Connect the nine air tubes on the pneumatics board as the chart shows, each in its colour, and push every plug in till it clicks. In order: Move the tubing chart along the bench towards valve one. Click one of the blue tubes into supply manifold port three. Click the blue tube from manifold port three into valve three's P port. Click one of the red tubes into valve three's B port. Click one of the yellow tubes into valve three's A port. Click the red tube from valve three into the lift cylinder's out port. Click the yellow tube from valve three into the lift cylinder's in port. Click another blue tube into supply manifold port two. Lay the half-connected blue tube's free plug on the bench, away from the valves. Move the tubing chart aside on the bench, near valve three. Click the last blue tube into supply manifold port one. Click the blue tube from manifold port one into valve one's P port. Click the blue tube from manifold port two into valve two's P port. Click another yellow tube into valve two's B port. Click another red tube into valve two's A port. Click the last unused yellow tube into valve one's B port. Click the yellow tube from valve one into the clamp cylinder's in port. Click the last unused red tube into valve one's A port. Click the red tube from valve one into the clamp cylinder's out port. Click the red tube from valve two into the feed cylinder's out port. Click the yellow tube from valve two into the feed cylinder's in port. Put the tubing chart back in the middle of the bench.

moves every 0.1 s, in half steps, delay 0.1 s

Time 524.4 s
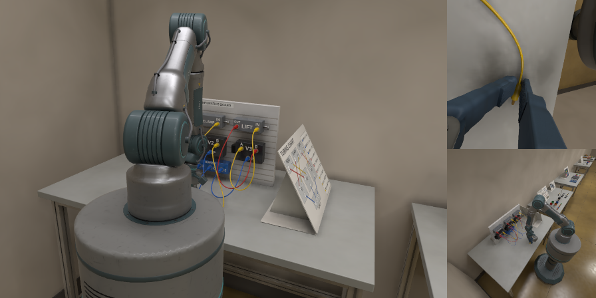C518 R462646518478595476435468431011e473492514

R500502497500500500497
R500502497500500500497
R500502497500500500497
R500502497500500500497
R500502497500500500497
R500498497500500500497
R500478497500500500497
R500452497501502499500
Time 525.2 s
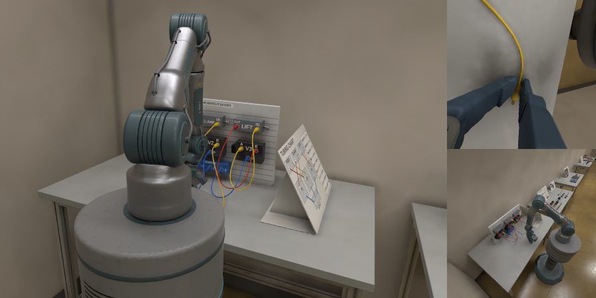C518 R462645518477594476436467431011e474491513

R500426500503508497500
R498410507503516497500
R494400520501524496500
R490396531503528494500
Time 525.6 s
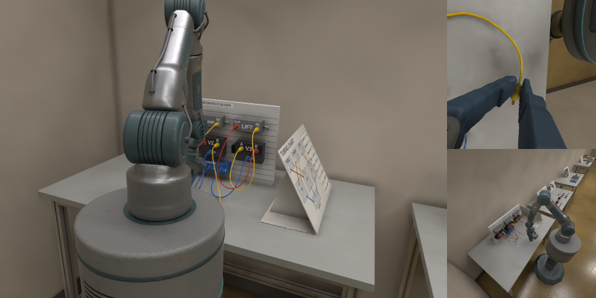C518 R461626520478596481427471438011e471476499

R485398542504532493500
R482404551503534492500
R480410561503534492500
R479416566504536493500
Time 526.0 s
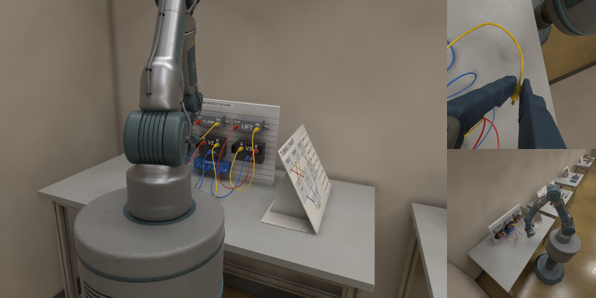C518 R458606531480597489412477458011e466465485

R479424572503538493500
R479430576504538491500
R480436580503538490500
R479440583502538490500
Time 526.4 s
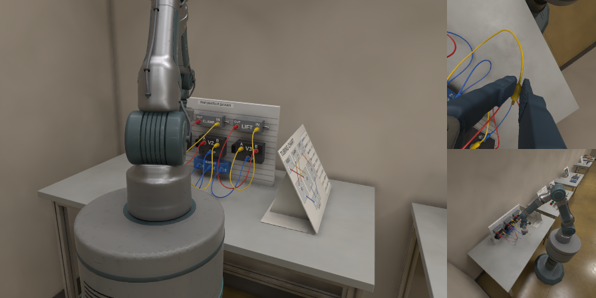C518 R454592545484599496403484481011e463462481

R480448588502538490500
R481454591503538490500
R483462594502536490500
R488470599501536492500
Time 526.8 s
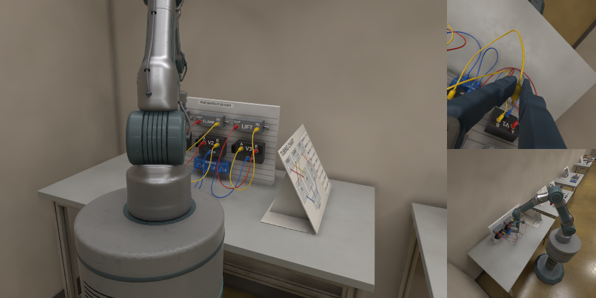C518 R449580568493600500401493513011e459467488

R493484602501534492500
R501496602500532492500
R506510592500526494500
R511520576501520496500
